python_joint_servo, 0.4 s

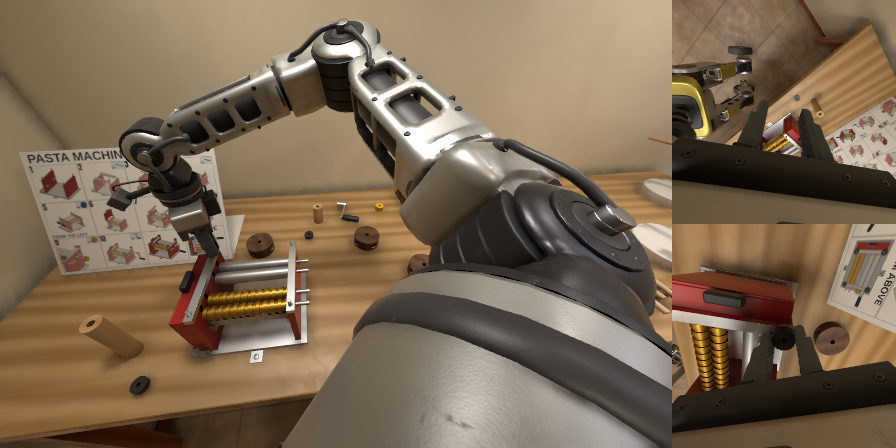R joints 110 32 -118 92 -73 73 166, 480 -155 988, 0 0 -100, 92 -38 0, 26. L joints 138 47 -98 98 -53 111 136, 360 215 1266, 0 0 -100, 98 -17 0, 37. Torso joints 445. Base. Head -52 42. Camera 91 -66 1325, 45 -59 -67, -79 -61 0
right.servo_j([1.913, 0.558, -2.065, 1.607, -1.281, 1.267, 2.894])
right.gripper.move(0.026)
left.servo_j([2.407, 0.814, -1.715, 1.708, -0.921, 1.943, 2.375])
left.gripper.move(0.037)
torso.move(0.445)
base.move(0.000, 0.000, 0.000)
head.move(-0.915, 0.735)

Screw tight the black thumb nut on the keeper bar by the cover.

right.servo_j([1.915, 0.561, -2.067, 1.612, -1.281, 1.265, 2.915])
right.gripper.move(0.036)
left.servo_j([2.408, 0.813, -1.715, 1.709, -0.920, 1.943, 2.376])
head.move(-0.913, 0.735)
